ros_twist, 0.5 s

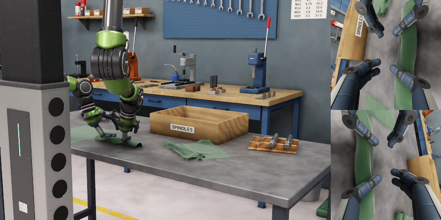R 336 -39 50, 66 42 -62, 68 -1 73, 20, tips 0 -17 144, 12 19 147, -12 20 147. L 336 51 50, 66 -43 -62, -68 0 -73, 19, tips 0 17 144, 12 -19 146, -12 -19 147. Base. Camera -971 -1190 458, 79 59 -17, 60 -80 0

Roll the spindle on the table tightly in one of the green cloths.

right_twist: {linear: {x: 0.070, y: 0.000, z: -0.003}, angular: {x: 0.00, y: 0.00, z: 0.00}}
right_gripper: {position: 0.028}
right_thumb: {thumb_x: 0.000, thumb_y: -0.007, thumb_z: 0.002}
right_index: {index_x: 0.000, index_y: 0.000, index_z: 0.000}
right_middle: {middle_x: 0.000, middle_y: 0.000, middle_z: 0.000}
left_twist: {linear: {x: 0.069, y: -0.001, z: -0.003}, angular: {x: 0.00, y: 0.00, z: 0.00}}
left_gripper: {position: 0.028}
left_thumb: {thumb_x: 0.000, thumb_y: 0.008, thumb_z: 0.001}
left_index: {index_x: 0.000, index_y: 0.000, index_z: 0.000}
left_middle: {middle_x: 0.000, middle_y: 0.000, middle_z: 0.000}
cmd_vel: {linear: {x: 0.000, y: 0.000}, angular: {z: 0.000}}
